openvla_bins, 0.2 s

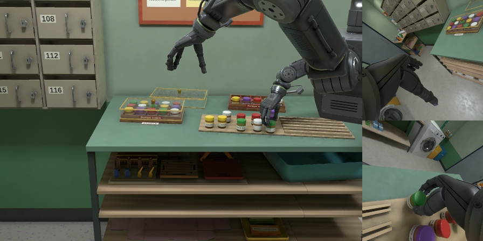R 363 7 1554, -1 94 34, -75 22 -62, 36, tips 13 14 104, 20 63 105, 5 63 105, -8 34 55, -18 33 50. L 21 -151 1105, -1 94 34, 87 17 -47, 81, tips 13 10 103, 18 -89 104, 3 -90 105, -11 -90 102, -24 -88 86. Base. Camera 581, 1 -94 -34

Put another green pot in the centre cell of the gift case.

128 128 128 128 128 128 92 128 128 128 128 128 128 128 126 128 128 128 128 128 128 128 128 128 128 128 128 128 255 128 128 128 128 128 128 128 128 128 128 128 128 128 128 128 128 128 128
